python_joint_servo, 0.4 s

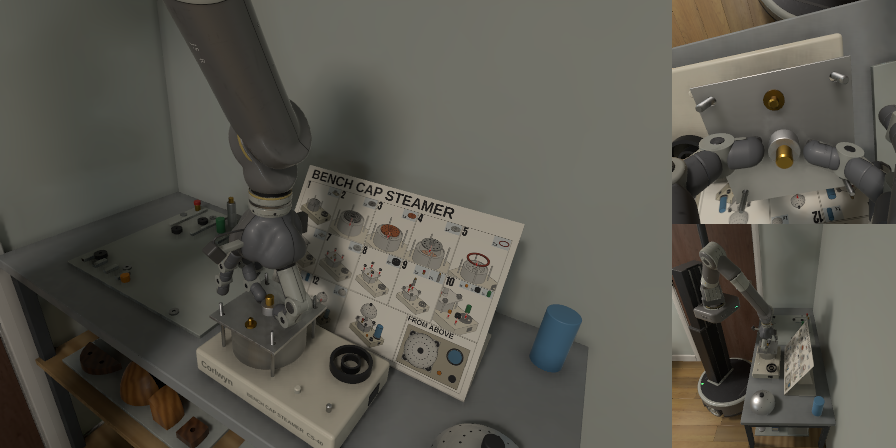R joints 37 36 36 123 -48 38 -81, 499 -33 922, -1 2 -100, -17 99 2, 33, tips 0 -29 157, 30 95 176, 0 27 160, -30 99 175. Torso joints 834. Base. Camera 282 -511 1342, 51 73 -45, 84 -54 7
arm.servo_j([0.638, 0.636, 0.636, 2.145, -0.845, 0.667, -1.419])
arm.gripper.move(0.033)
arm.move_thumb(0.000, -0.029, 0.157)
arm.move_index(0.030, 0.095, 0.176)
arm.move_middle(0.000, 0.027, 0.160)
arm.move_ring(-0.030, 0.099, 0.175)
torso.move(0.834)
base.move(0.000, 0.000, 0.000)

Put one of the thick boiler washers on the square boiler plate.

arm.servo_j([0.660, 0.610, 0.663, 2.145, -0.822, 0.696, -1.452])
arm.gripper.move(0.032)
arm.move_thumb(0.000, -0.030, 0.157)
arm.move_index(0.030, 0.117, 0.163)
arm.move_middle(0.000, 0.026, 0.160)
arm.move_ring(-0.030, 0.121, 0.160)
base.move(0.000, 0.000, -0.001)
